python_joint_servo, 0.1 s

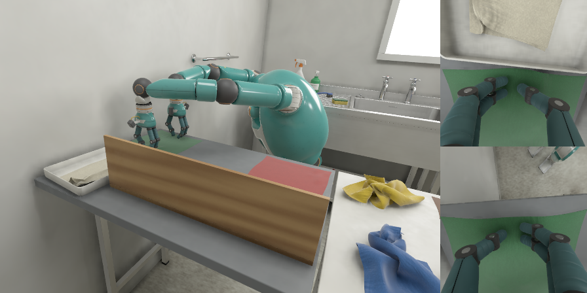R joints 134 8 -95 39 115 -85 -85, 561 145 17, -1 0 -100, -79 62 1, 21, tips 0 -20 145, 12 18 146, -12 18 146. L joints 120 54 -90 46 -75 88 -21, 682 297 16, 0 1 -100, 78 -62 0, 15, tips 0 14 144, 12 -17 146, -12 -17 146. Torso joints 357. Base. Camera 576 1266 425, -18 -91 -38, -98 17 5
right.servo_j([2.344, 0.137, -1.665, 0.684, 2.010, -1.481, -1.478])
right.gripper.move(0.021)
right.move_thumb(0.000, -0.020, 0.145)
right.move_index(0.012, 0.018, 0.146)
right.move_middle(-0.012, 0.018, 0.146)
left.servo_j([2.098, 0.948, -1.575, 0.803, -1.315, 1.533, -0.374])
left.gripper.move(0.015)
left.move_thumb(0.000, 0.014, 0.144)
left.move_index(0.012, -0.017, 0.146)
left.move_middle(-0.012, -0.017, 0.146)
torso.move(0.357)
base.move(0.000, 0.000, 0.000)

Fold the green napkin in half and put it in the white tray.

right.servo_j([2.339, 0.130, -1.667, 0.675, 2.009, -1.480, -1.482])
right.gripper.move(0.023)
right.move_thumb(0.000, -0.020, 0.146)
right.move_index(0.012, 0.020, 0.147)
right.move_middle(-0.012, 0.019, 0.147)
left.servo_j([2.094, 0.944, -1.574, 0.799, -1.313, 1.528, -0.376])
left.gripper.move(0.014)
left.move_thumb(0.000, 0.019, 0.146)
left.move_index(0.012, -0.018, 0.147)
left.move_middle(-0.012, -0.018, 0.147)
